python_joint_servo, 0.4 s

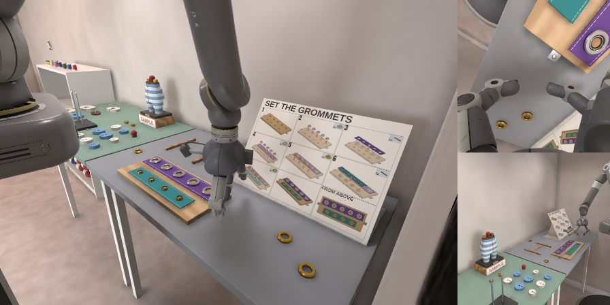R joints 51 41 29 129 -60 27 -23, 422 -165 68, 0 1 -100, 78 62 0, 43, tips 0 -35 159, 30 121 160, 0 31 160, -30 126 156. Torso joints 863. Camera 108 -553 435, 59 70 -41, 77 -64 1
arm.servo_j([0.892, 0.714, 0.503, 2.250, -1.045, 0.464, -0.396])
arm.gripper.move(0.043)
arm.move_thumb(0.000, -0.035, 0.159)
arm.move_index(0.030, 0.121, 0.160)
arm.move_middle(0.000, 0.031, 0.160)
arm.move_ring(-0.030, 0.126, 0.156)
torso.move(0.863)

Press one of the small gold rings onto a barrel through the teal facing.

arm.servo_j([1.011, 0.764, 0.538, 2.148, -1.042, 0.543, -0.677])
arm.gripper.move(0.041)
arm.move_thumb(0.000, -0.034, 0.158)
arm.move_index(0.030, 0.126, 0.156)
arm.move_middle(0.000, 0.031, 0.159)
arm.move_ring(-0.030, 0.125, 0.156)
